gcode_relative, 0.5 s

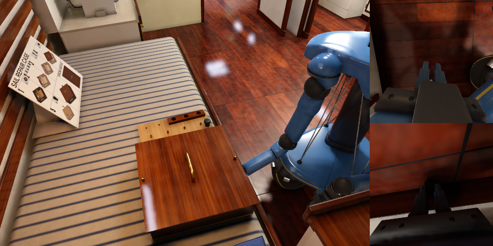R 446 -505 30, 43 -38 -82, 66 75 0, 19. L 396 -24 264, 20 -28 -94, -82 -57 0, 14. Base. Camera 1196 -132 1484, -56 -45 -70, -57 82 -7

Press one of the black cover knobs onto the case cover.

T1 G91 G1 X-5.9 Y5.6 Z22.3 A0.6 B0.8 C0.0 S15.1
